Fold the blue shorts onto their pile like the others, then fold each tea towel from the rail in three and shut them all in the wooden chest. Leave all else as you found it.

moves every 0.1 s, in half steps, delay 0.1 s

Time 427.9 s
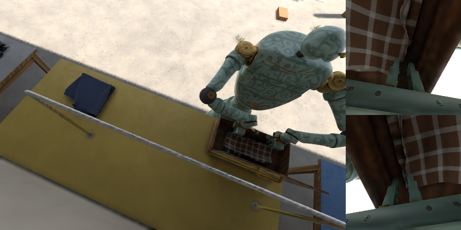C566 R624757333500600500464500407019e560680359 L681755312500600500535500594018e752687307

hold
hold
hold
hold
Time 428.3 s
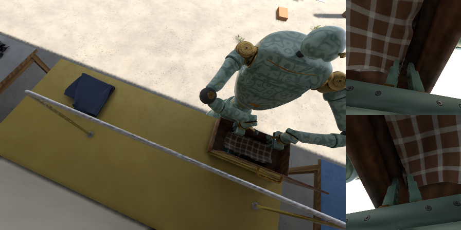C566 R624757333500600500464500407019e560680359 L681755312500600500536500593018e752687307

hold
R500490500 L500490500
R501478502 L500478500
R501464502 L500464500
R500452500499500503505 L500454500498500501506
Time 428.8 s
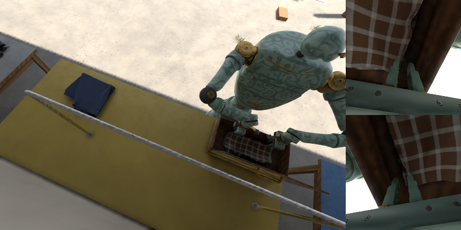C566 R624755333500600500464500407019e560679359 L681753312500600500536500593018e752686306

R498442495496500502500 L498446495496500500500
R495436489495498502506 L494442487495500502505
R491434480495500502500 L490440478495500502500
R489436474495500502509 L490440472495500502510
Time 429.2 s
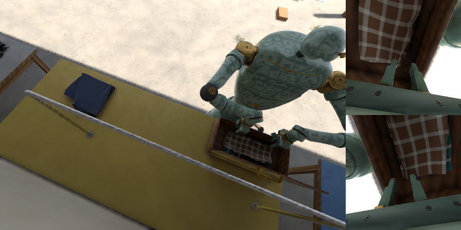C566 R623742331499600497465497406030e559670358 L680741310498600497536503593030e752680305

R489438470495500502500 L488440468494500501500
R488440468495500502507 L487442466495500502507
R488448468495500502500 L487448466495500502500
R489456470495500502504 L489456470495500502503
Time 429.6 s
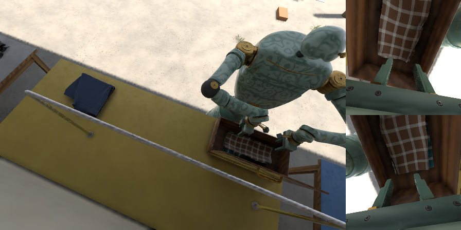C566 R621729325498600493465493407046e558661357 L677729303497600493536507593047e751672302

R491468475496500502500 L489466476
R493478484496500502500 L493476484496500502500
R496488491 L496488491
hold
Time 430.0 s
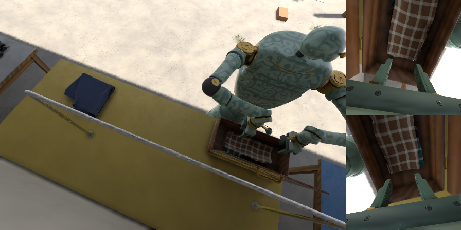C566 R619723320496599490465489407050e558656357 L676723299496599490536510593050e750668301

hold
hold
B500498500
B502491500
B504481500
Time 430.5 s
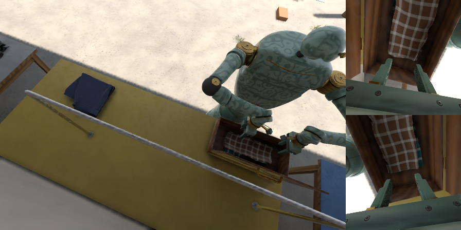C566 R619723320496599490465489407050e558656358 L675723299496599490536511593050e750668301

B506471500
B507461500
B509453500
B511446500
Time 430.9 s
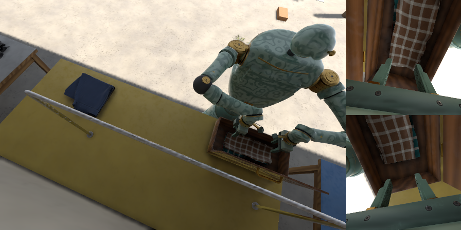C566 R606723322496599490465489407050e547656359 L662723301495599490536511593050e739668303

B512440499
B513435500
B513432500
B514431500
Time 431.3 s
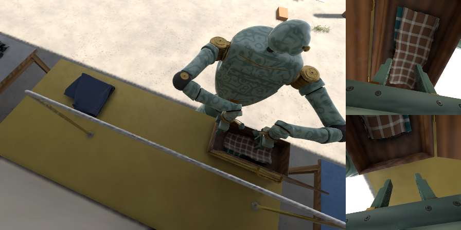C566 R580723327496599490465489407050e522656364 L636723305496599490536511593050e714668307

B514430499
B513432500
B512435500
B512440500
